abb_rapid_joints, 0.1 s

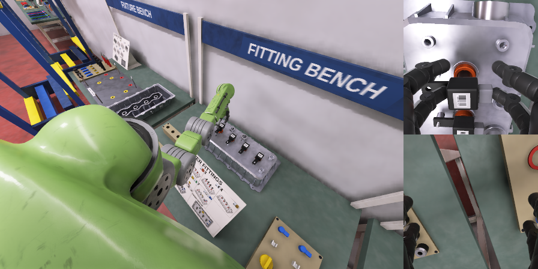R joints 78 -54 95 68 126 141 -17, 147 -494 167, 0 0 -100, 42 91 0, 126, tips 18 -74 147, 18 74 147, -18 74 147, -18 -74 147. L joints 12 37 32 26 38 -115 -160, 646 321 125, 0 0 -100, 99 -11 0, 46, tips 18 31 146, 18 -31 147, -18 -33 147, -18 33 147. Torso joints 841. Base. Head 38 53. Camera 92 45 806, 47 37 -80, 61 -79 0
T_ROB_R: MoveAbsJ [77.7,-53.7,94.9,68.3,125.6,140.7,-17.0], vmax, fine, tool0;
T_ROB_R: g_MoveTo 126.1;
T_ROB_R: Set_thumb [18.4,-73.8,146.7];
T_ROB_R: Set_index [18.4,73.7,146.7];
T_ROB_R: Set_middle [-18.4,73.7,146.7];
T_ROB_R: Set_ring [-18.4,-73.7,146.7];
T_ROB_L: MoveAbsJ [12.3,36.8,31.9,25.5,38.1,-115.4,-160.2], vmax, fine, tool0;
T_ROB_L: g_MoveTo 46.4;
T_ROB_L: Set_thumb [18.4,31.1,146.2];
T_ROB_L: Set_index [18.4,-31.3,146.6];
T_ROB_L: Set_middle [-18.4,-32.9,146.6];
T_ROB_L: Set_ring [-18.4,32.9,146.7];
Set_torso [841.4];
Set_base [0.0,0.0,0.0];
Set_head [37.9,53.0];

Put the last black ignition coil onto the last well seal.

T_ROB_R: Set_index [18.4,73.6,146.7];
T_ROB_R: Set_middle [-18.4,73.6,146.7];
T_ROB_L: MoveAbsJ [12.6,36.6,31.8,25.8,38.4,-115.2,-161.0], vmax, fine, tool0;
T_ROB_L: g_MoveTo 46.9;
T_ROB_L: Set_thumb [18.4,31.3,146.2];
T_ROB_L: Set_index [18.4,-31.9,146.9];
T_ROB_L: Set_middle [-18.4,-1.0,136.6];
T_ROB_L: Set_ring [-18.4,1.9,136.6];
Set_head [37.8,53.0];
